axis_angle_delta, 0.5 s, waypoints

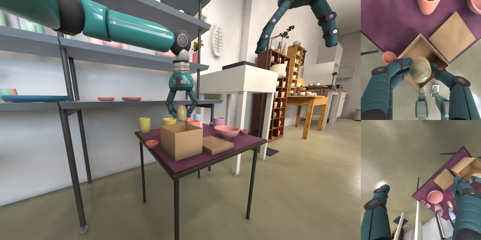R 562 -181 341, 0 0 -100, 0 100 0, 126, tips 0 -75 146, 12 74 147, -12 74 147. L 627 118 149, 13 0 -99, -4 -100 0, 33, tips 0 25 145, 12 -25 146, -12 -25 146. Camera 178 21 208, 96 22 -18, 23 -97 0

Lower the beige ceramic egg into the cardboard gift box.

right position: 0.0 0.0 0.0
left position: -0.9 -0.4 0.0; rotation: -0.07 0.31 0.95 1.6; gripper: 1.8; thumb: 0.0 -1.2 -0.4; index: 0.0 1.0 -0.3; middle: 0.0 1.1 -0.3
